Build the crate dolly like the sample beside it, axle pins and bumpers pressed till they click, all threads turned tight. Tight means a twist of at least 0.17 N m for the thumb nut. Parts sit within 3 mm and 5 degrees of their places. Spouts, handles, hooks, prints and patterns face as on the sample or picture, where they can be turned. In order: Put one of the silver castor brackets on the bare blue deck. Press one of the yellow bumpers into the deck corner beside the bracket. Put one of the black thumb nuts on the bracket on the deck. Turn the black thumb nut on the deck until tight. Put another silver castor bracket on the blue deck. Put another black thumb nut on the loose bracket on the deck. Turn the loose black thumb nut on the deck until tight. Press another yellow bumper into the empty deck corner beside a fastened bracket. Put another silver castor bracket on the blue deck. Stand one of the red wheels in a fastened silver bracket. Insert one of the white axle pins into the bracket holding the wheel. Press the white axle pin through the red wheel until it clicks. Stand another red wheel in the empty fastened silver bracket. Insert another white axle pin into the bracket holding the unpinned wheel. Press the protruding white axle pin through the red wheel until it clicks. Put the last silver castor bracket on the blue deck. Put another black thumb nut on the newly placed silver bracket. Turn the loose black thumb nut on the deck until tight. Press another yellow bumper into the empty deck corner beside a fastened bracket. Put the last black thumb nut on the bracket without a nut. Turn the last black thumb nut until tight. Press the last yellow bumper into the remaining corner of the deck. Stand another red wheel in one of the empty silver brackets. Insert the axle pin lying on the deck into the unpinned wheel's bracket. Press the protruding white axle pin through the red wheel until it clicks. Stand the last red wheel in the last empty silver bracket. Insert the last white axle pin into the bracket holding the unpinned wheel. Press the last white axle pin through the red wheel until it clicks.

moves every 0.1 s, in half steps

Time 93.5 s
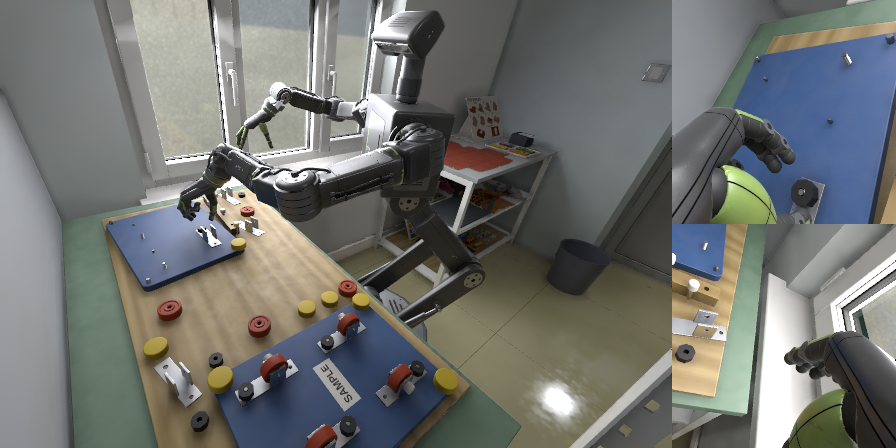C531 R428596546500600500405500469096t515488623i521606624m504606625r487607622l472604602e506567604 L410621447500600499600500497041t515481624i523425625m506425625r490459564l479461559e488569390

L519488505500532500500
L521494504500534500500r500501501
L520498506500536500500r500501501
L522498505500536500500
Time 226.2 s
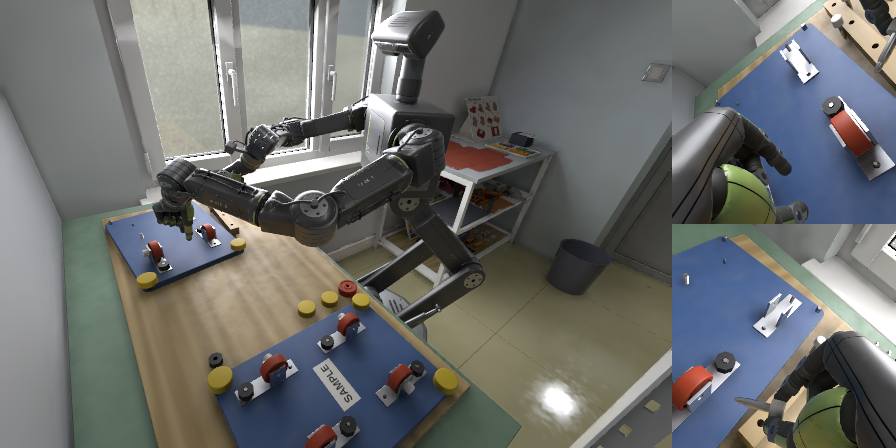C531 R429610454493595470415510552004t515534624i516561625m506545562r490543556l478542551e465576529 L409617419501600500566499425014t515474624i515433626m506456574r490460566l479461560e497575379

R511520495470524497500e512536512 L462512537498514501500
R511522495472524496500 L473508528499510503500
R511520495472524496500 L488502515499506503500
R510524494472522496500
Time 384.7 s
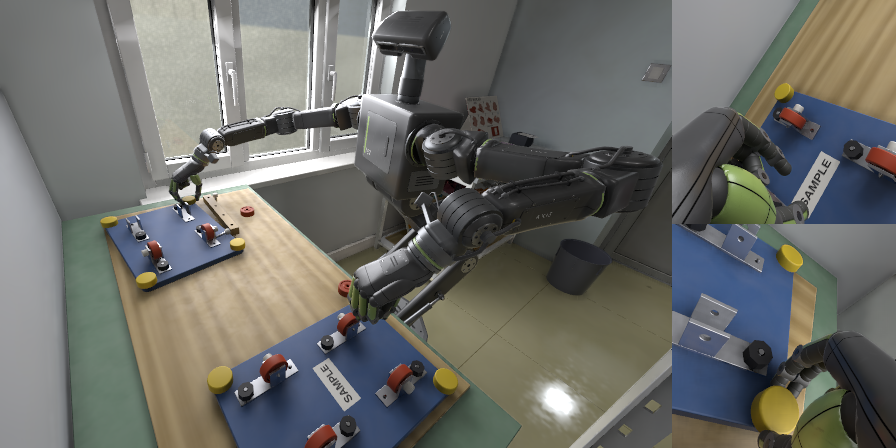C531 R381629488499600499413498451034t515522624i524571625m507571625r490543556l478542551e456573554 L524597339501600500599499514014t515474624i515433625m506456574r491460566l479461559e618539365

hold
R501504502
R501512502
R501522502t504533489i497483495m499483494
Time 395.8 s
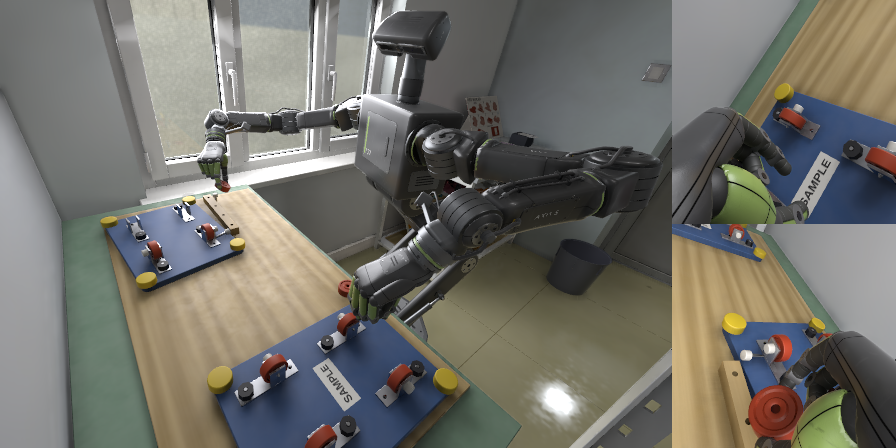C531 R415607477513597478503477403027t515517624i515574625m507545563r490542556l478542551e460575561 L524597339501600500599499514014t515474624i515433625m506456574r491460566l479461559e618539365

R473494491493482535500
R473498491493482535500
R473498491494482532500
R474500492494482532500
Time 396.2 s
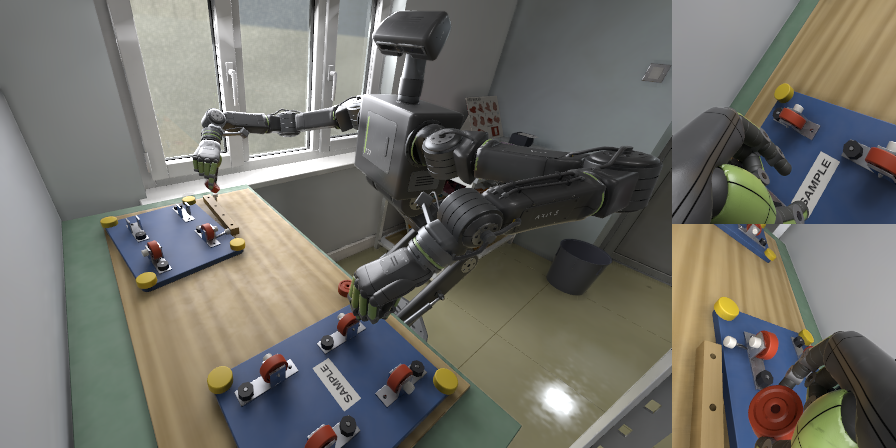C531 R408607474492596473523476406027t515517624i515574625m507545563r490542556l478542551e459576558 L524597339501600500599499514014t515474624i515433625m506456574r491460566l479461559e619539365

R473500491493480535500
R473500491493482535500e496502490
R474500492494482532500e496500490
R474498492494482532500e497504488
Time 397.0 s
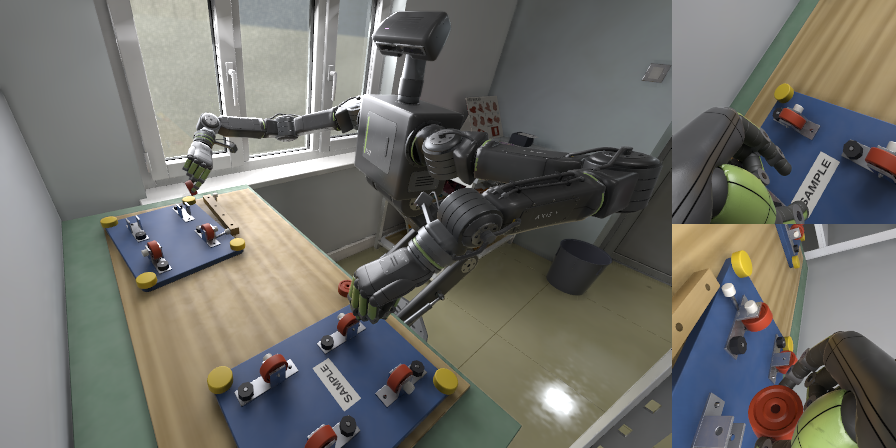C531 R395608469457579457558487419027t515517624i515574625m507545563r490542556l478542551e458579553 L524597339501600500599499514014t515474624i515433625m506456574r491460566l479461559e619540365

R474516492494482532500
R475516494494484529500
R479518496497486525500
R485516498496490521500
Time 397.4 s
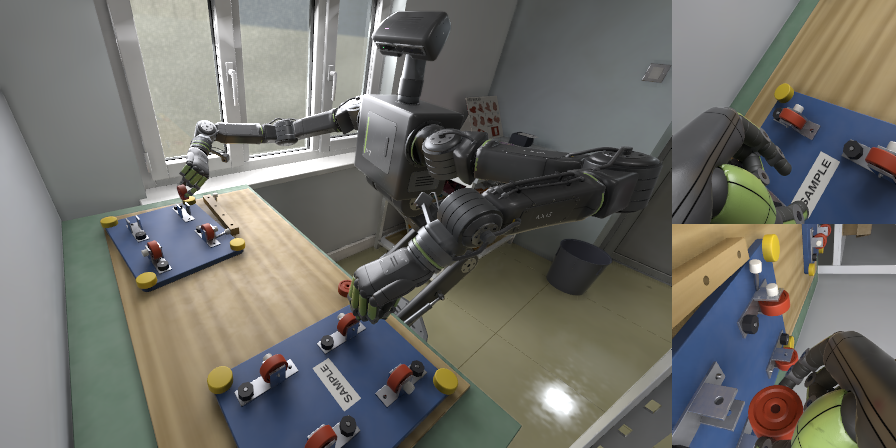C531 R389611467447567448568498427027t515517624i515574625m507545563r490542556l478542551e457582549 L524597339501600500599499514014t515474624i515433625m506456574r491460566l479461559e619540365

R489512497497492514500
R496506500
hold
R501498502501500502500
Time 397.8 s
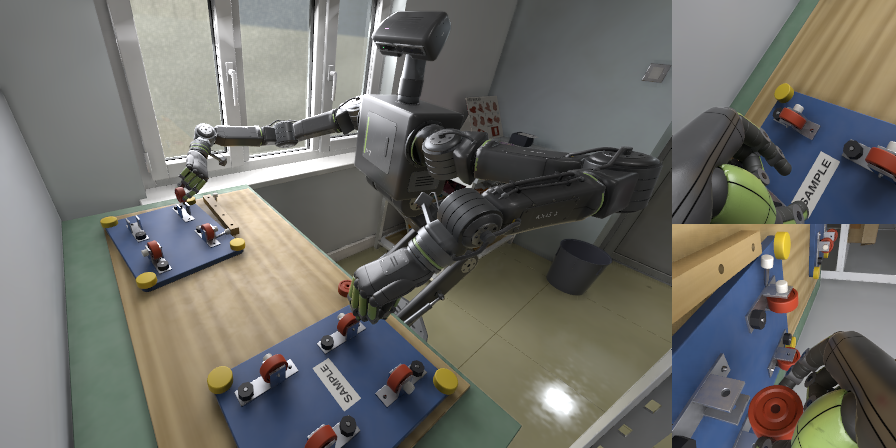C531 R388613466446564446570500429027t516517624i515574625m507545563r490542556l478542551e458583547 L524597339501600500599499514014t515474624i515433625m506456574r491460566l479461559e619540365

R501498502
hold
R501502502498500501500
R501508502t500518496r500501500
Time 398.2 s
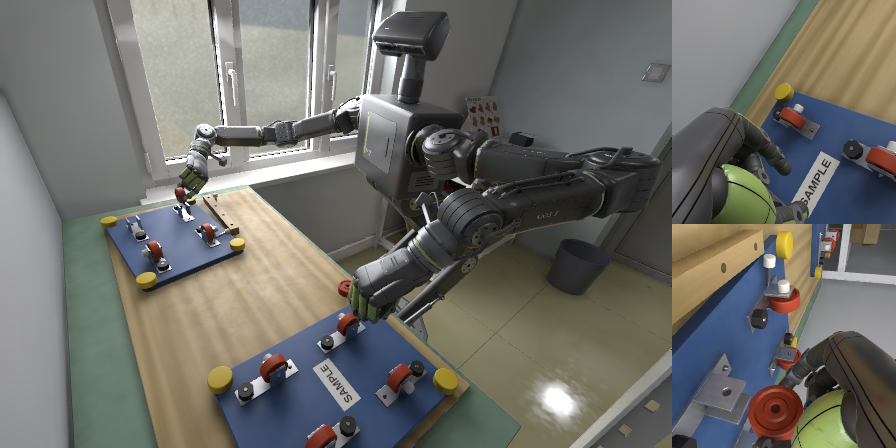C531 R388613466445564446570500429027t515517624i515574625m507545563r490542556l478542551e458583547 L524597339501600500599499514014t515474624i515433625m506456574r491460566l479461559e619540365

R501510502498500501500
R501510502
R501512502
R501516502
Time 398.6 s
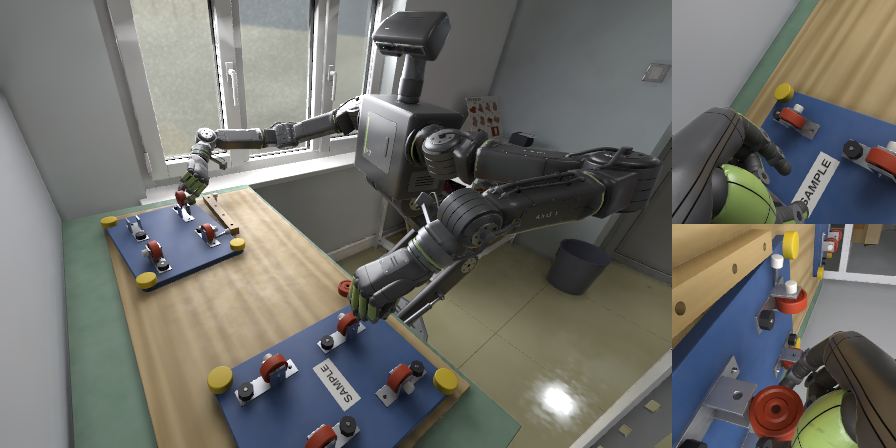C531 R388616466445563446570500429027t515517624i515574625m507545563r490543556l478542551e458585547 L524597339501600500599499514014t515474624i515433625m506456574r491460566l479461559e619540365

R501524502
R502530503
R502530503
R501524502
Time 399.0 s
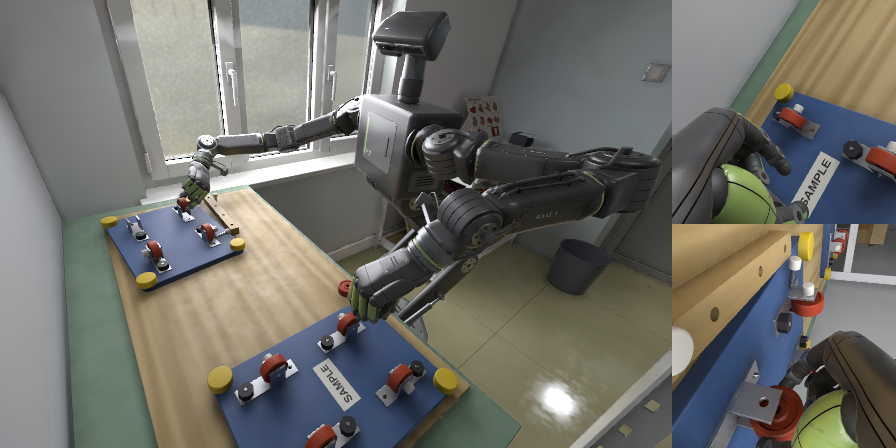C531 R388623466445563446570500429027t515517624i515574625m507545563r490543556l478542551e459587546 L524597339501600500599499514014t515474624i515433625m506456574r491460566l479461559e619540365

R501518502
R501510502t501514498i501486497
Rt500505500i500495500
Rt500499500i500501500
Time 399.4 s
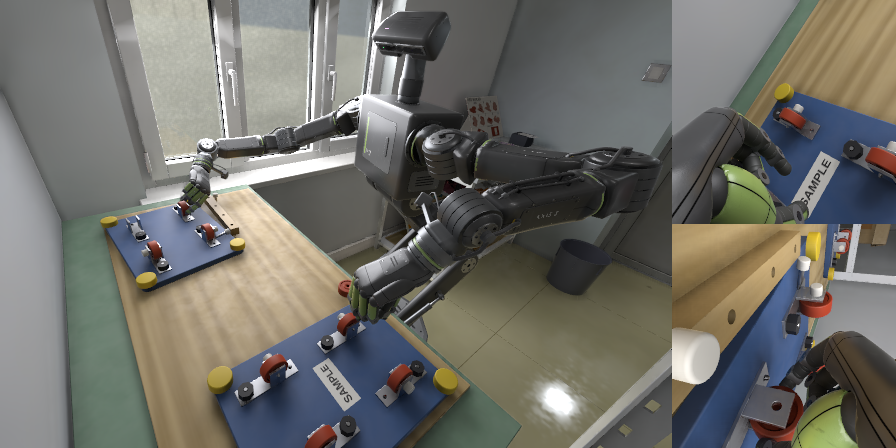C531 R388625466445563446570500429029t514516624i515574626m507545563r490543556l478542551e459589545 L524597339501600500599499514014t515474624i515433625m506456574r491460566l479461559e619540365

Rt500497500i500503500
Rt500495500i500505500
R499498503t500494500i500507500m500499505r500498503l500498504
Rt500497500m500498507r500497504l500499503
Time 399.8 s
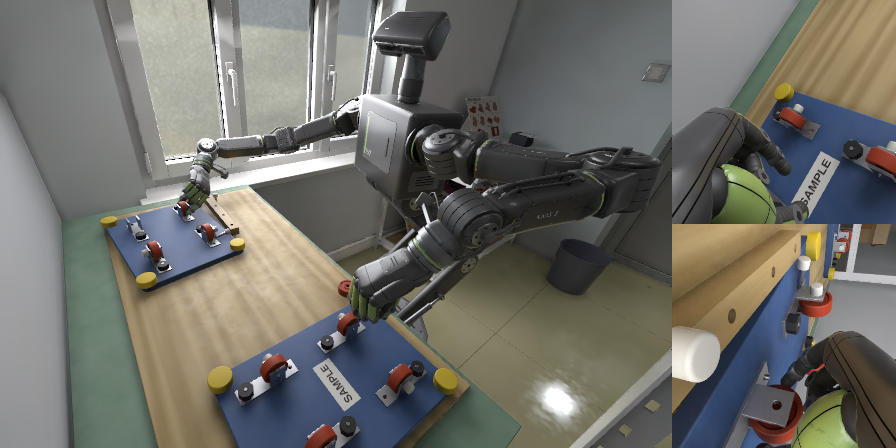C531 R387625466445563446570500429037t514511624i515581625m507544566r490542558l478541553e459589545 L524597339501600500599499514014t515474624i515433625m506456574r491460566l479461559e619540365

Ri500503500m500498507r500498506l501498506
Rm500500506l501500503
Rt500501500l500500503
Rr500500502l500500502
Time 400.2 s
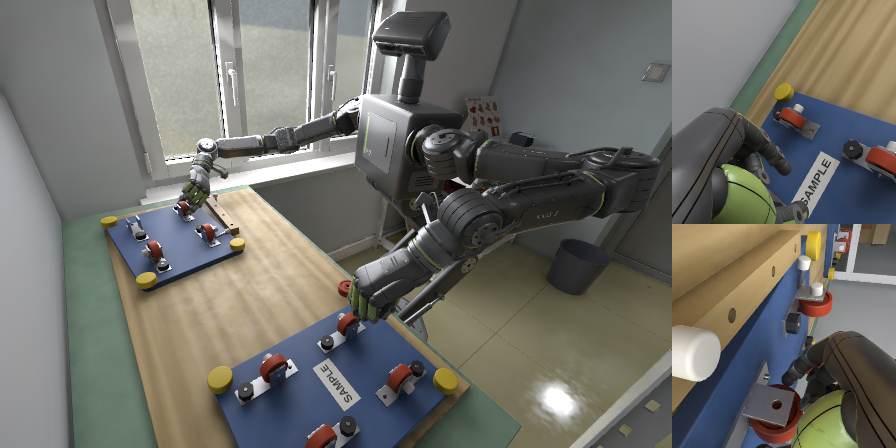C531 R387625466445563446570500429037t514511624i515583626m507543573r490540563l478540557e459588544 L524597339501600500599499514014t515474624i515433625m506456574r491460566l479461559e619540365

Rr500500502
Rm500500501r500500502
R502496503r500500502l501500501
R506488506
R508478509l500499501e501490521
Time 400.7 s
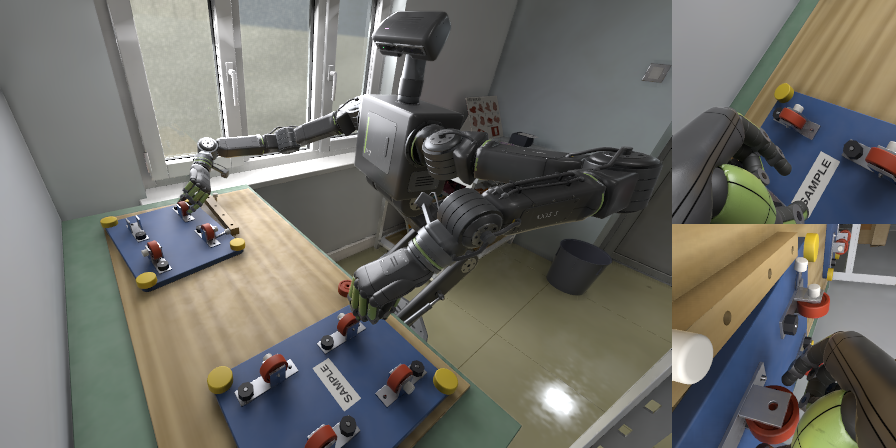C531 R388624467445563446570500429037t514511624i515583626m507543574r490540566l479540559e459588545 L524597339501600500599499514014t515474624i515433625m506456574r491460566l479461559e619540365

R512466512l500499501e503486528
R516458514499502498500t500506500i500494500e504486533
R517456513500508496500t500512500i500488500
R518456510500512493500i500488500
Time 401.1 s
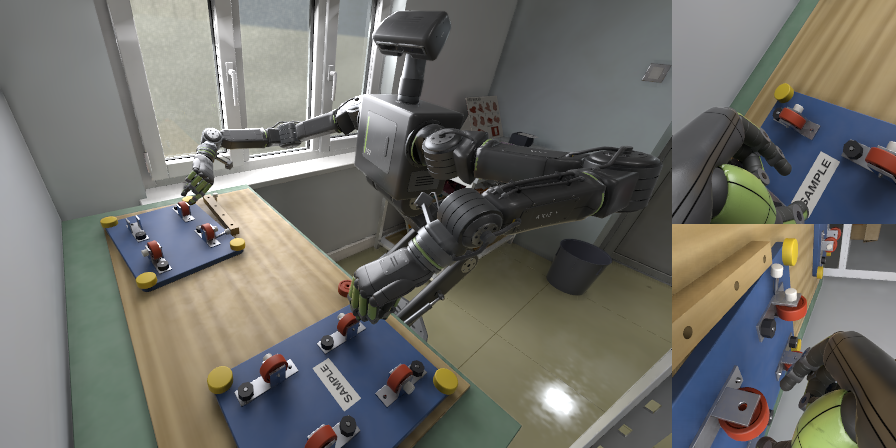C531 R391615469444565448567499426025t514519624i515574626m507543574r490540566l478539560e460585552 L524597339501600500599499514014t515474624i515433625m506456574r491460566l479461559e618539365

R518460503500516488500t501503500i501497500
R517466497500522484500t501508498i501492498m500500498r500500498l500501498
R515472493500528481500t500499500i500498500m499500500r500500501l501500500
R514478492499530479500t500504500i500492499m500500499r500500499l501500499
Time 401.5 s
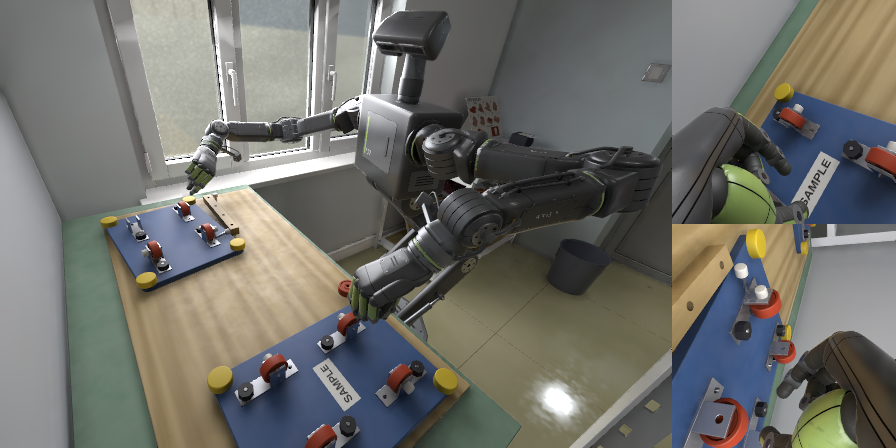C531 R394610469444571457555493417016t515525623i516568625m506543573r490540565l479539559e461582558 L524597339501600500599499514014t515474624i515433625m506456574r491460566l479461559e618539365

R514482489499530479500t499499501i499502501m500500501r500500501l500500501
R514488489501530478500t500505499i500496499r500500499l500500499
R513490487500532477500t500499500i500503500r500500501l500500501
R512492488498532478500t500499500
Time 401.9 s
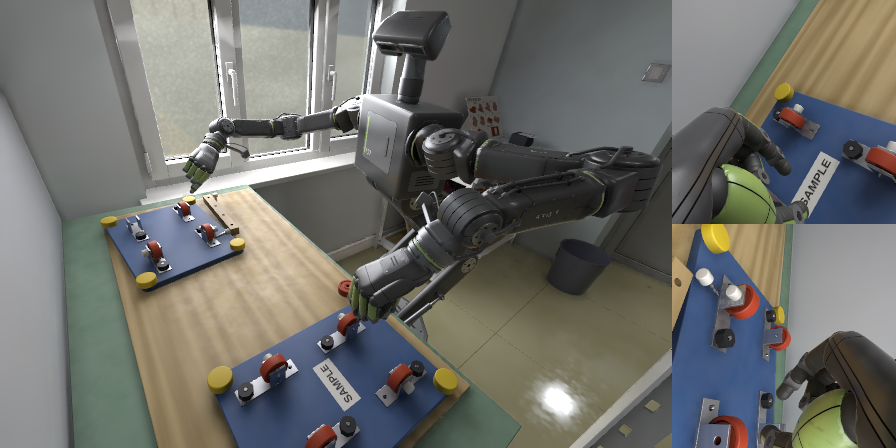C531 R397607466448580469533486407014t515526624i515566625m507543574r490540565l479539559e460580559 L524597339501600500599499514014t515474624i515433625m506456574r491460566l479461559e618539365

R513496490499532479500
R513496490501532478500
R513496490500530477500e492484495
R514496489500530477500
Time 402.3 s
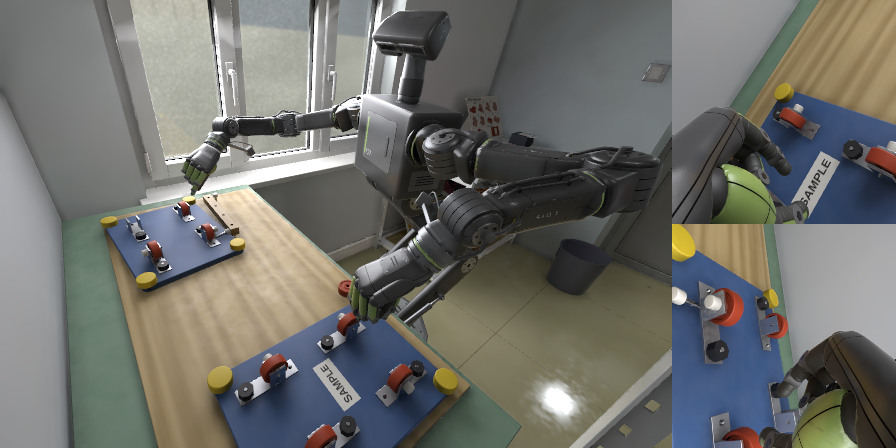C531 R400607464456588481507482402017t515524624i516569625m506543574r490540566l479539560e459577559 L524597339501600500599499514014t515474624i515433625m506456574r491460566l479461559e618539365

R513496490501532478500
R513498490501532478500
R513498490499532479500
R513496490499532479500
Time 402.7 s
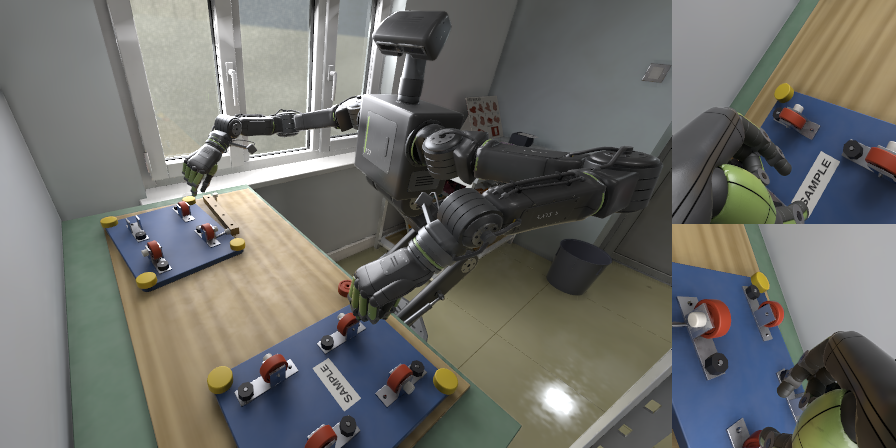C531 R403607462467594491481484403017t515524624i516569625m506543574r490540566l479539560e458576556 L524597339501600500599499514014t515474624i515433625m506456574r491460566l479461559e618539365

R513496490501530478500
R511496491500530477500
R511498491498532478500
R511498491499532479500
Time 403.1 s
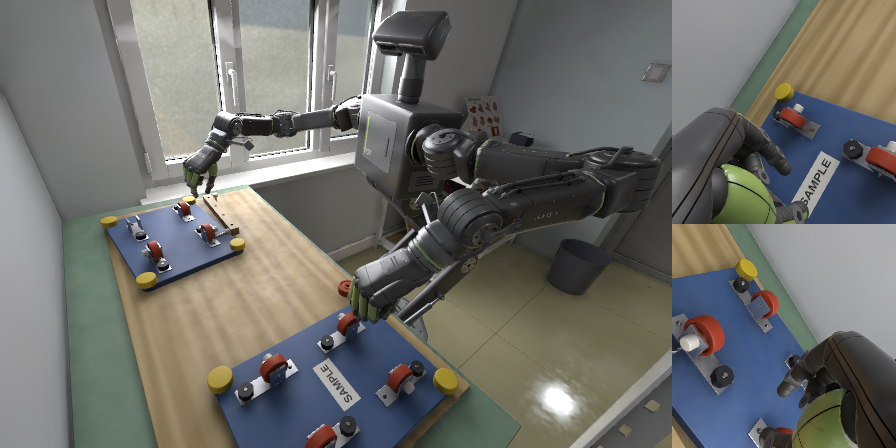C531 R407607459483599497454489412017t515524624i516569625m506543574r490540566l479539560e456575551 L524597339501600500599499514014t515474624i515433625m506456574r491460566l479461559e619539365

R512498493502532480500
R512498493500532481500
R512498493500532484500
R514496492497534488500
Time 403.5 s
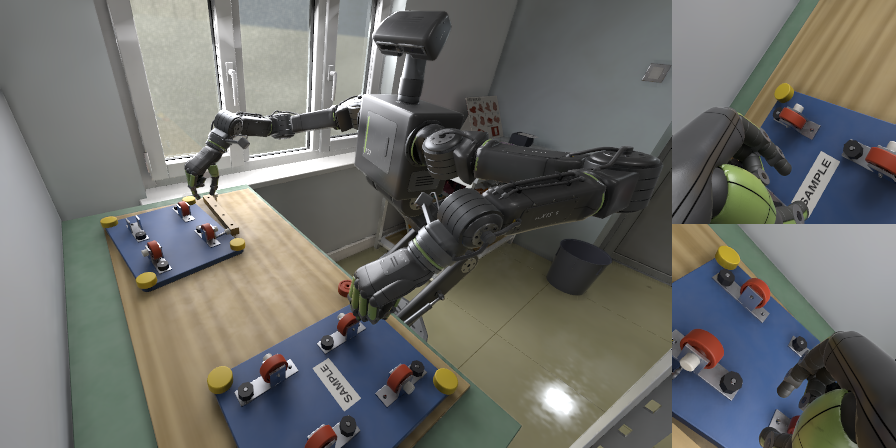C531 R410607457496600499433497426017t515524624i516569625m506543574r490540566l479539560e455575546 L524597339501600500599499514014t515474624i515433625m506456574r491460566l479461559e619539365

R514496492498536492500
R516498492497536495500
R516500492498536497500
R516500492499536498500
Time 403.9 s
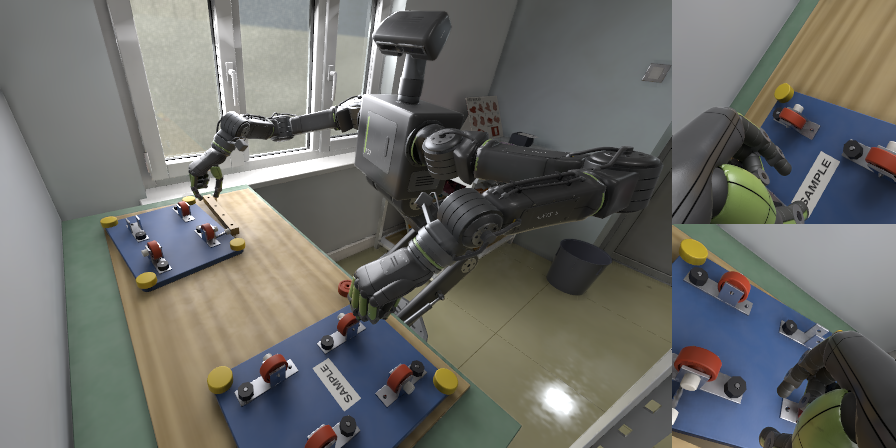C531 R413607455499600498415498447017t515524624i516569625m506543574r490540566l479539560e454576543 L524597339501600500599499514014t515474624i515433625m506456574r491460566l479461559e618539365

R515498491498538501500
R514498492498538501500e496500474
R516498492497538499500
R516498492497538499500
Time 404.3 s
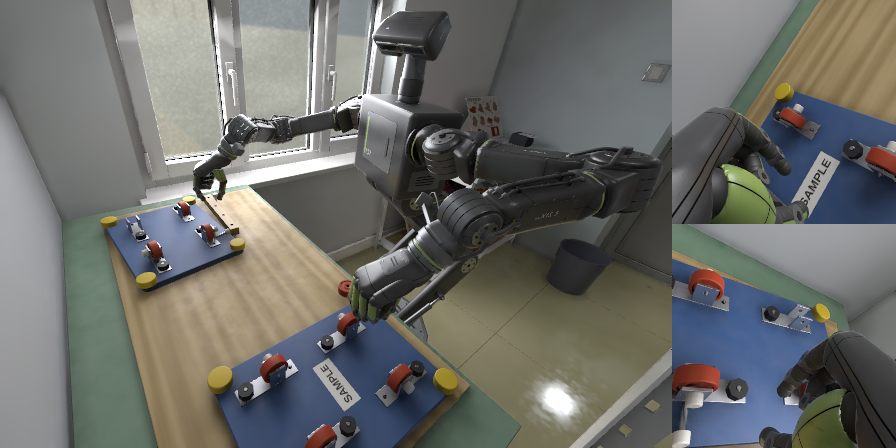C531 R416607453498600496404497473017t515524624i516569625m506543574r490540566l479539560e453577537 L524597339501600500599499514014t515474624i515433625m506456574r491460566l479461559e618539365

R516500492500536500500
R516500492500536500500
R516504492497538499500
R516508492497538499500
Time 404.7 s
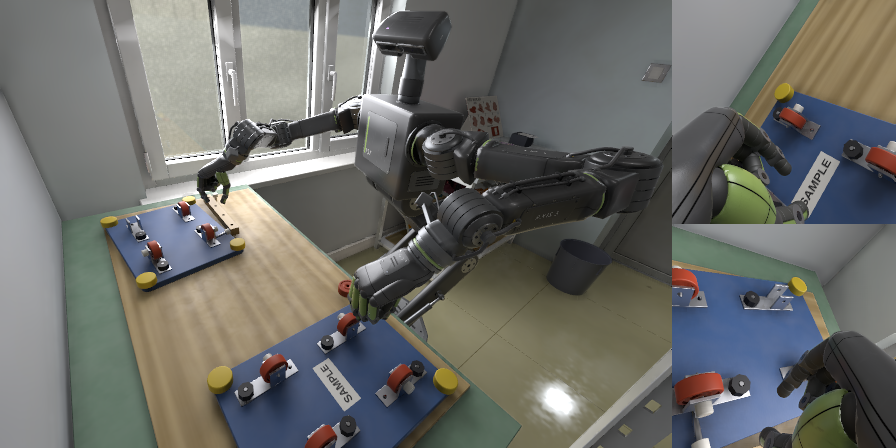C531 R419608451497600495400497501017t515524624i516569625m506543574r490540566l479539560e454579529 L524597339501600500599499514014t515474624i515433625m506456574r491460566l479461559e619539365

R516510492500538500500
R516514492500538500500
R516516492497536499500
R516516492497536499500e508508460
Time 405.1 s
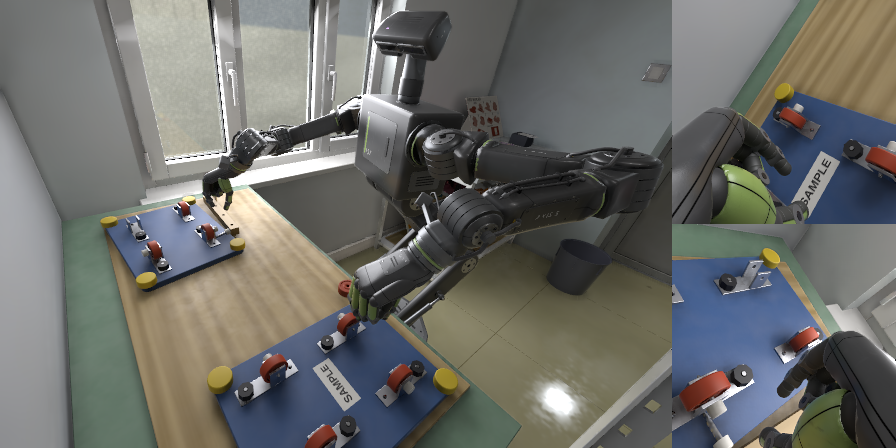C531 R423611448496600494404498529017t515524624i516569625m506543574r490540566l479539560e455582520 L524597339501600500599499514014t515474624i515433625m506456574r491460566l479461559e618539365

R516516492500538500500e509506457
R515516491500538500500e504490460
R515518491497536499500e494466466
R514514492497536499500e491452470
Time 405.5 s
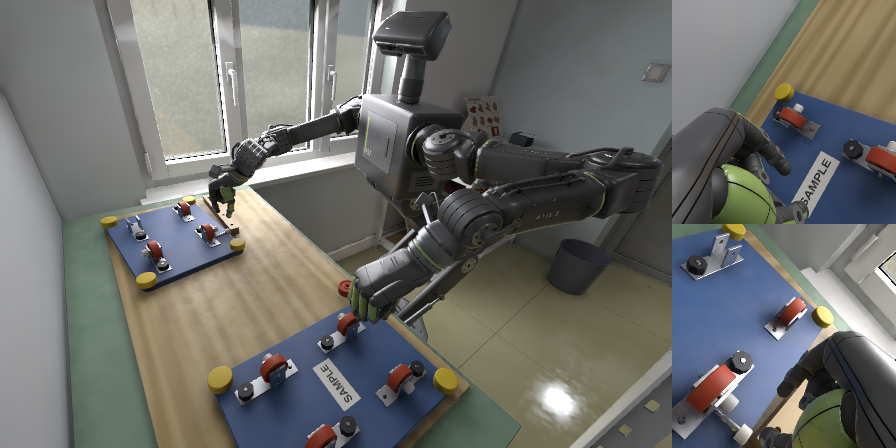C531 R426615446495600494416499555017t515524624i516569625m506543574r490540566l479539560e456579512 L524597339501600500599499514014t515474624i515433625m506456574r491460566l479461559e619539365

R513514494497534499500e494458471
R513510494498528501500e498468471
R511508498500522500500e500476477
R508504498499516498500e501484483
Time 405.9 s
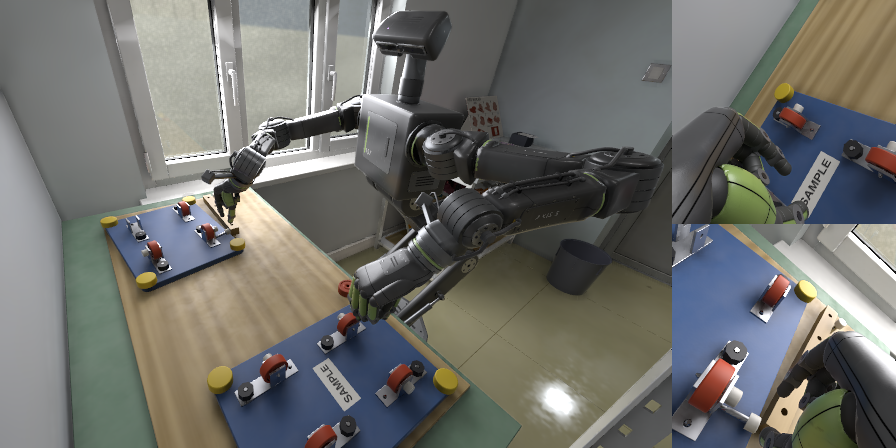C531 R428618445494600495429499570017t515524624i516569625m506543574r490540566l479539560e455572506 L524597339501600500599499514014t515474624i515433625m506456574r491460566l479461559e618539365

hold
R501500502500502500500
hold
hold
R503506501
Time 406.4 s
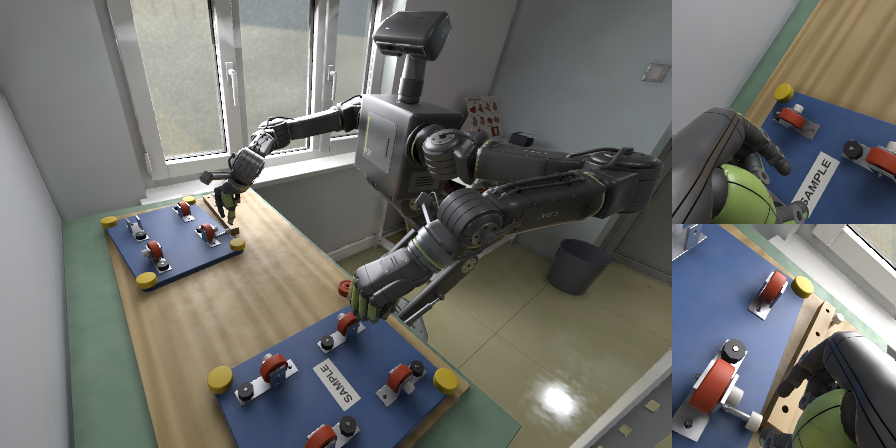C531 R428618445494600495430499572017t515524624i516569625m506543574r490540566l479539560e455571505 L524597339501600500599499514014t515474624i515433625m506456574r491460566l479461559e619539365

R503516501498500501500e501498497
R501524502e499492498
R498528501e500492496
R500532500e500494493
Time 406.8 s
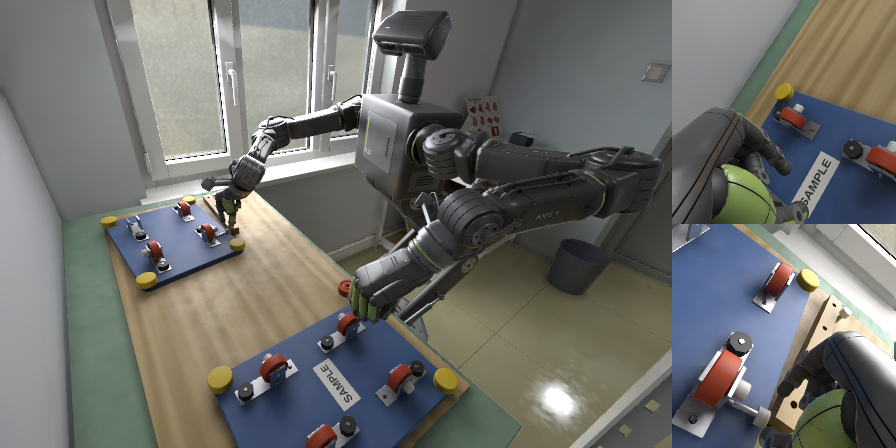C531 R428624444493600494430500572017t515524624i516569625m506543574r490540566l479539560e455571505 L524597339501600500599499514014t515474624i515433625m506456574r491460566l479461559e618539365

R500528500e502500492
R500522500
R501514502498500501500
R499506503
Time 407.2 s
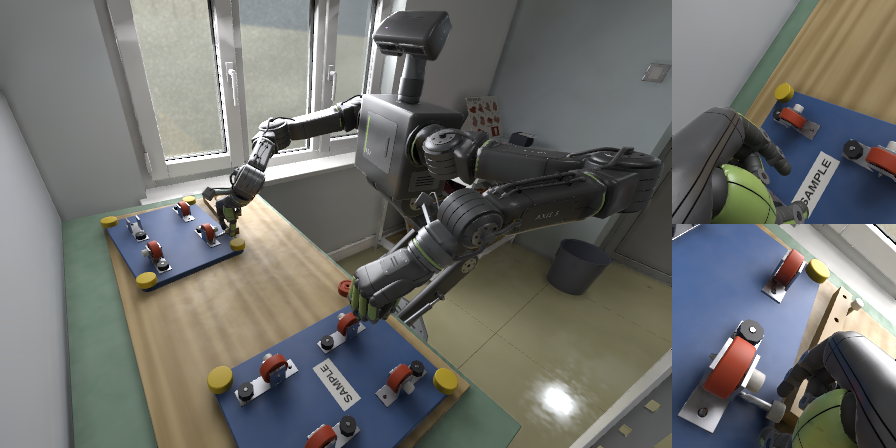C531 R428629444493600494430500572017t515524624i516569625m506543574r490540566l479539560e455572504 L524597339501600500599499514014t515474624i515433625m506456574r491460566l479461559e618539365

hold
hold
Rt500504500i499497500
hold
Rt500504500i500497500
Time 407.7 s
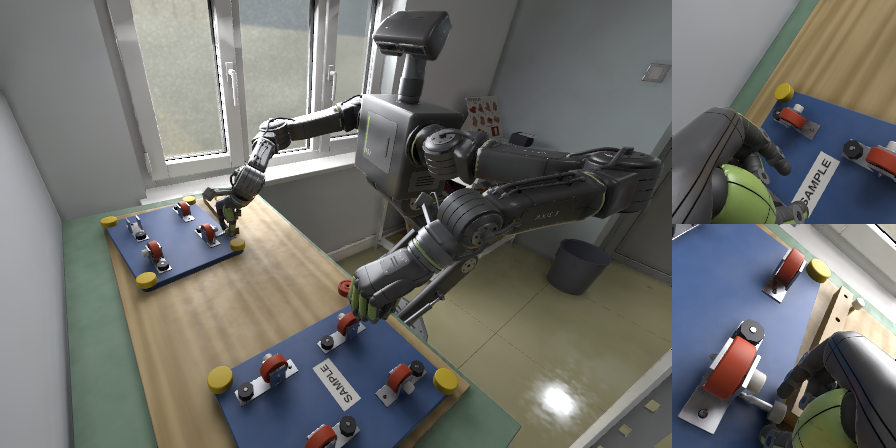C531 R428629444493600494430500572013t515527624i515567625m507543574r490540566l479539560e455572504 L524597339501600500599499514014t515474624i515433625m506456574r491460566l479461559e618539365

Rt500503500i500496500
Rt500503500
Rt500503500i500496500
Rt500503500i500496500
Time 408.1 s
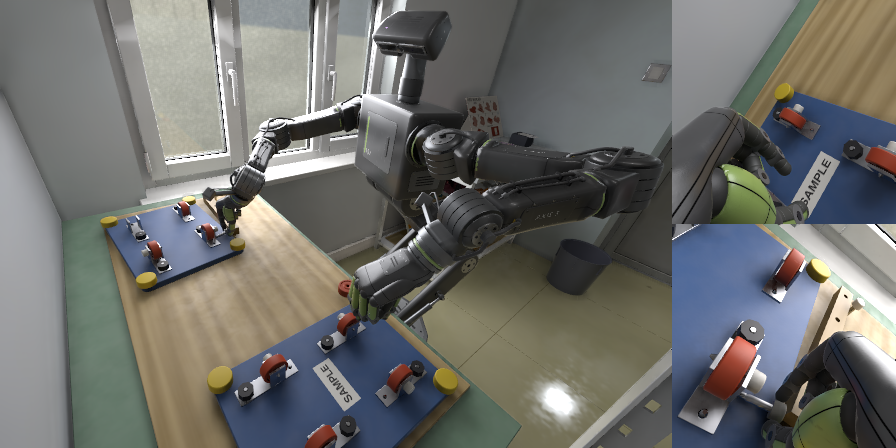C531 R428629444493600494430500572008t515531624i515563625m507543574r490540566l479539560e455572504 L524597339501600500599499514014t515474624i515433625m506456574r491460566l479461559e618539365

Rt500503500i501496500
Rt500503500i501496500
Rt500501499i500498499
Rt501506498i501494498m500500498r500500498l500500498
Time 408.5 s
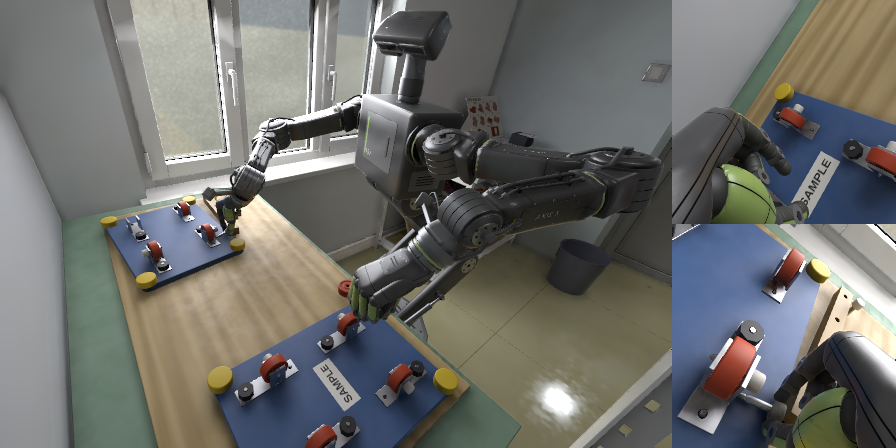C531 R428629444493600494430500572006t515532624i516561626m507543574r490540566l479539560e455572504 L524597339501600500599499514014t515474624i515433625m506456574r491460566l479461559e618539365

Rt501510497i501490496m500500497r500500497l501500497
Rm500500497r500500497
Rm500500497r500500497l501501497
Rt501510497m500500497r500500497
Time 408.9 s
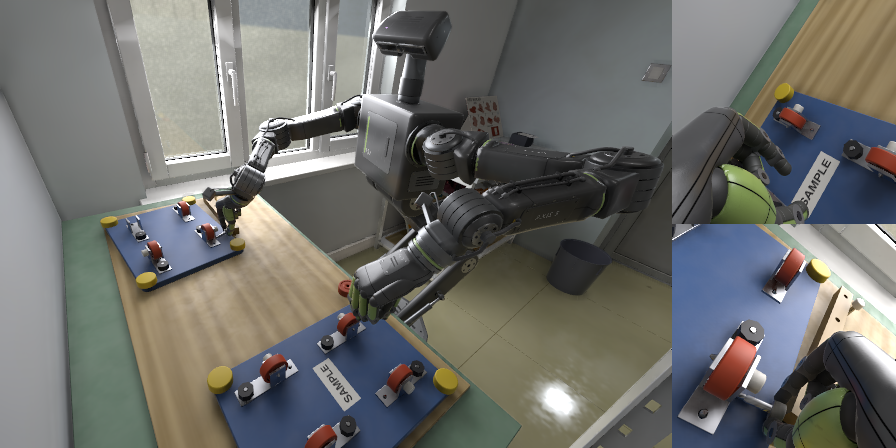C531 R428629444493600494430500572004t515532624i516560625m507544571r490540563l479539557e455572504 L524597339501600500599499514014t515474624i515433625m506456574r491460566l479461559e618539365

Rm500500497r500500497l500500498
Rm500500497r500500497l500500498
L498498504
R502488503m500500497r500501497l500501498 L488500512
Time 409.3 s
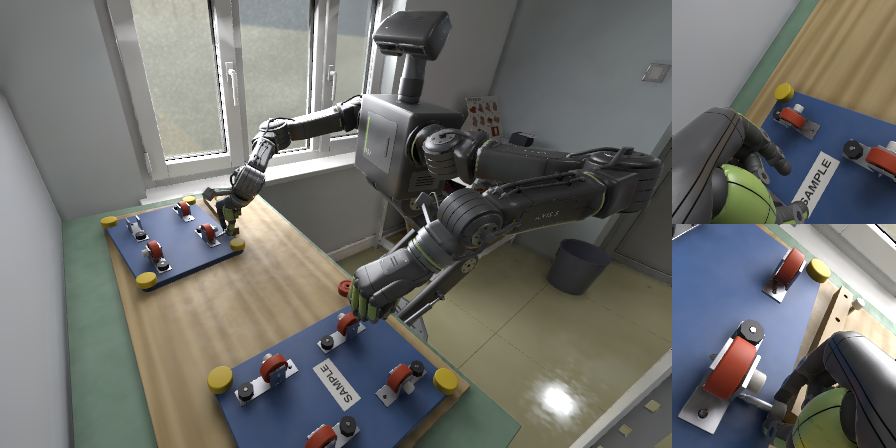C531 R428629444493600494430500572004t515533624i516560625m507544567r490540559l479540554e455572504 L524597339501600500599499514014t515474624i515433625m506456574r491460566l479461559e618539365

R500476504 L473502521500504500500
R495466510m500500497l500501498 L457506533498506501500
R488462519499500503500e489470516 L442508543498508501500
R479464534498500504500m500501498r500501499l500501499e483458534 L429510553500510500500
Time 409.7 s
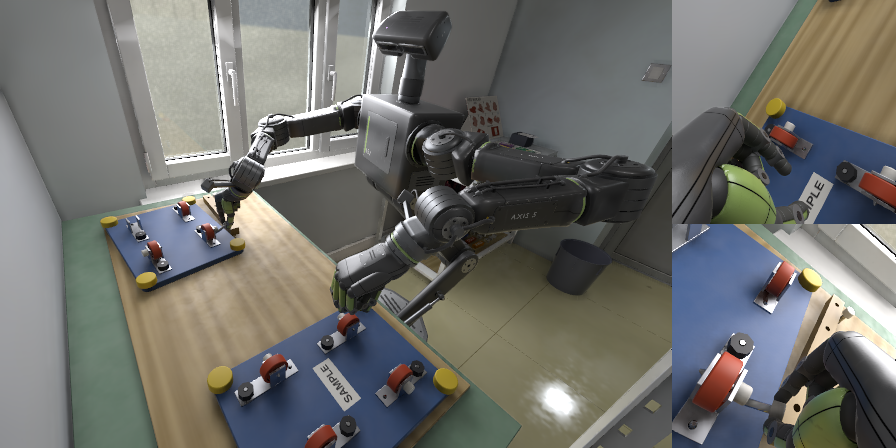C531 R427623446492599494430499572004t515533624i516560625m507544564r490541557l478541552e454568506 L515599345500600500600500510014t515474624i515433625m506456574r491460566l479461559e613543360

R468468550494500506500e481466554 L419512559500510500500
R456478569493500507500e482478574 L414514562500510500500
R445486583493500507500r499501499 L414514562500512500500
R441494588491498508500 L414512562498512501500
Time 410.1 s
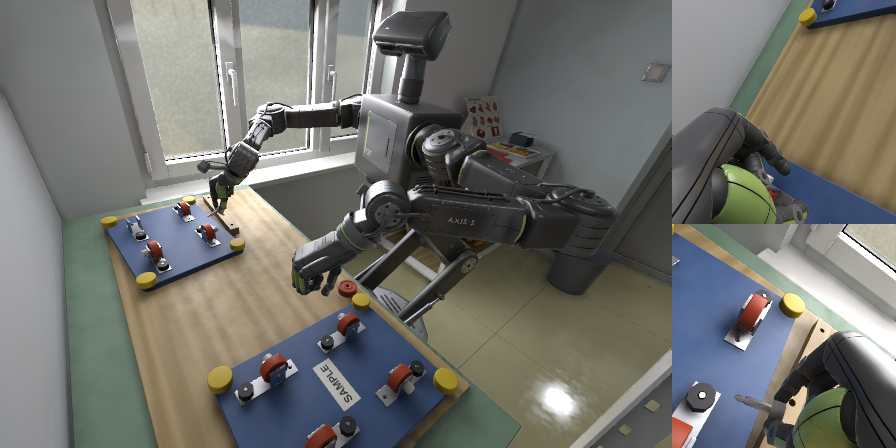C531 R417619459487599489430499572005t515533624i516560625m507545563r490542556l478542551e450562522 L496602358501600500600499501014t515474624i515433625m506456574r491460566l479461559e596555352

R441498588491498508500 L415514561498510501500
R447504577493500507500e503496573 L415514561500510500500
R453510564493500507500 L415514561500512500500
R460514546494498506500 L414514559498512501500
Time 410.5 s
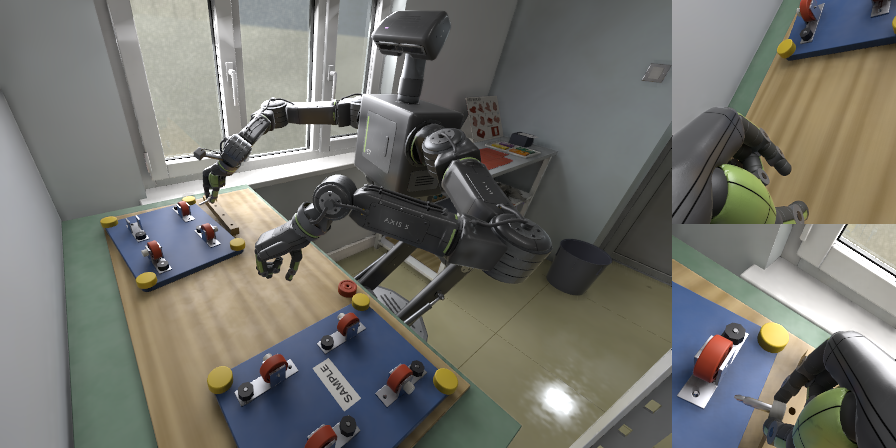C531 R405620475482597483430500571005t515533624i516560625m507545563r490542556l478542551e450562539 L477606371501600500600499493014t515474624i515433625m506456574r491460566l479461559e574567349

R469518530498500504500 L415514561499512503500e401532511
R481516514 L414514562501512502500
R492516502499500503500 L414512562500510500500
R497510499 L415514561498510501500
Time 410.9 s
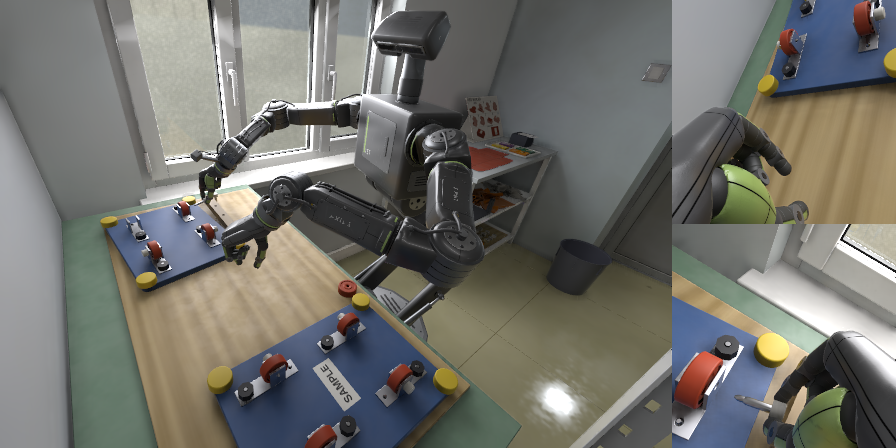C531 R400624479480596481430499571005t515533624i516560625m507545563r490542556l478542551e451564541 L458609384501600500599499484014t515474624i515433625m506456574r491460566l479461559e552573353

R500502500 L415514561498512501500
L415514561501512502500
L415514561501510502500
L414514559499510503500
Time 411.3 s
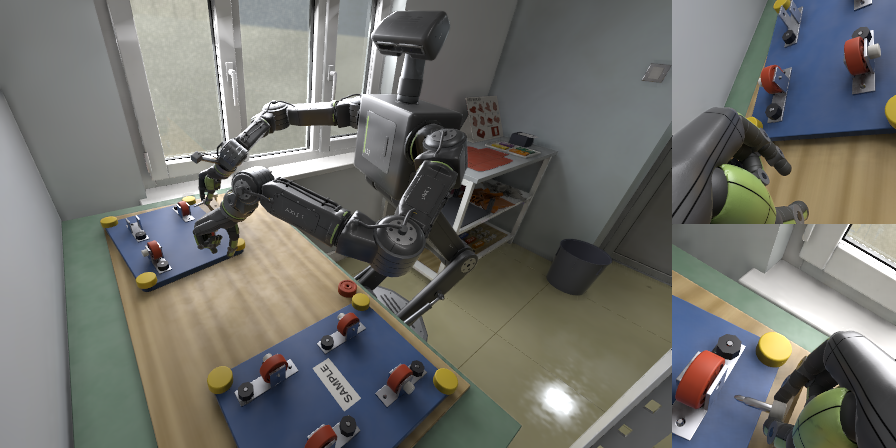C531 R399624479480596481430499571005t515533624i516560625m507545563r490542556l478542551e451564541 L439613397501600500597499476014t515474624i515433625m506456574r491460566l479461559e532577363

L414514559498512501500
L416514558498512501500
L418512557499510503500
L428512551501510502500
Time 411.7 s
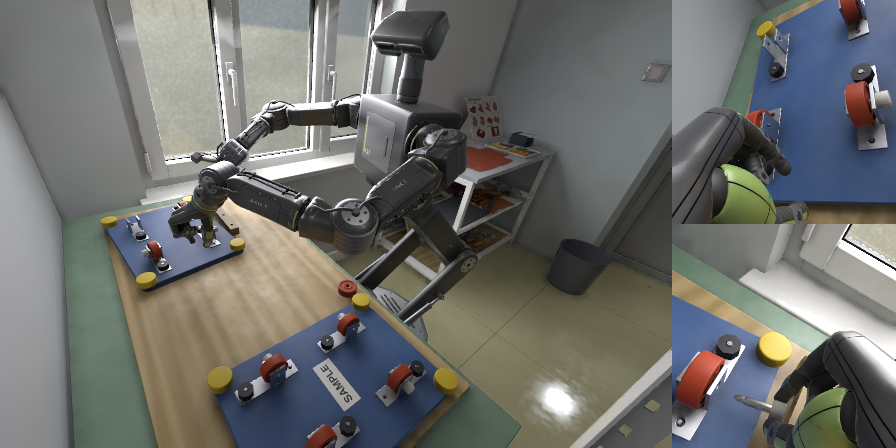C531 R399624479480596481430499571005t515533624i516560625m507545563r490542556l478542551e451564541 L420617410501600499595499467014t515474624i515433625m506456574r491460566l479461559e514577378

L438508545501508502500
L454506533499506503500
L467504523499504503500
L485502509
